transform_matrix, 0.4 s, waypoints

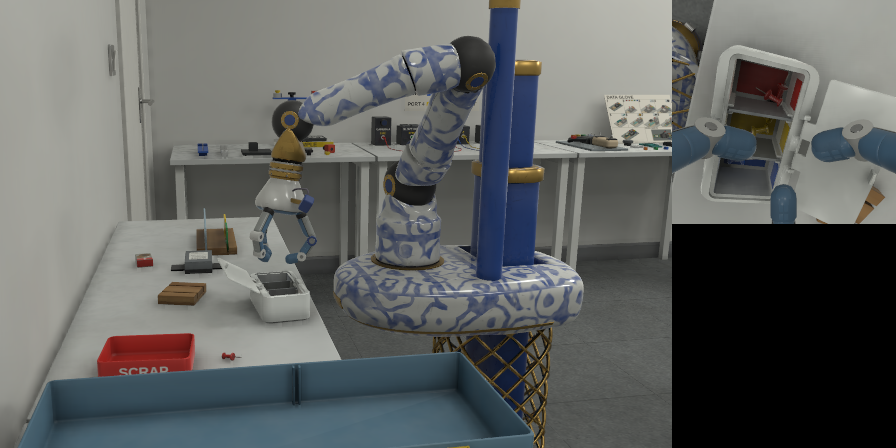R 388 193 97, 17 10 -98, 96 -23 14, 40, tips 0 -28 133, 24 14 132, -24 14 132. Base. Camera 594 1426 451, -25 -94 -22, -97 25 1
matrix: 0.214 0.962 0.168 0.388 0.967 -0.233 0.103 0.193 0.138 0.140 -0.980 0.097; gripper: 0.040; thumb: 0.000 -0.028 0.133; index: 0.024 0.014 0.132; middle: -0.024 0.014 0.132
base: 0.000 0.000 0.000

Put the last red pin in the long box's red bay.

matrix: 0.087 0.914 0.396 0.414 0.940 -0.208 0.272 0.240 0.331 0.348 -0.877 0.124; gripper: 0.041; index: 0.024 0.015 0.132; middle: -0.025 0.014 0.132
